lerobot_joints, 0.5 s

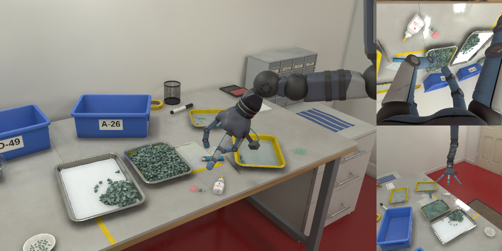R joints -40 -21 110 -1 -57 -5, 233 198 904, 40 34 -85, 59 62 52, 19, tips 0 -18 147, 115 0 129, 0 17 147, -115 0 129. Torso joints 558. Base. Camera -482 772 1427, 74 -50 -44, -55 -83 2
{"j1.pos": -39.9, "j2.pos": -21.3, "j3.pos": 110.3, "j4.pos": -0.6, "j5.pos": -57.2, "j6.pos": -5.0, "grip.pos": 13, "thumb_x.pos": 0.0, "thumb_y.pos": -17.7, "thumb_z.pos": 146.5, "index_x.pos": 114.7, "index_y.pos": 0.0, "index_z.pos": 129.1, "middle_x.pos": 0.0, "middle_y.pos": 17.3, "middle_z.pos": 146.7, "ring_x.pos": -114.7, "ring_y.pos": 0.0, "ring_z.pos": 129.1, "t1.pos": 557.7, "forward.pos": 0.0, "left.pos": 0.0, "turn_left.pos": 0.0}

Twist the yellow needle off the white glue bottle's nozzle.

{"j1.pos": -40.3, "j2.pos": -21.3, "j3.pos": 110.3, "j4.pos": -0.4, "j5.pos": -57.2, "j6.pos": -4.9, "grip.pos": 13, "thumb_x.pos": 0.0, "thumb_y.pos": -16.8, "thumb_z.pos": 146.4, "index_x.pos": 115.1, "index_y.pos": 0.0, "index_z.pos": 129.3, "middle_x.pos": 0.0, "middle_y.pos": 17.7, "middle_z.pos": 146.7, "ring_x.pos": -115.0, "ring_y.pos": 0.0, "ring_z.pos": 129.3, "t1.pos": 557.7, "forward.pos": 7.5, "left.pos": -74.8, "turn_left.pos": 0.1}
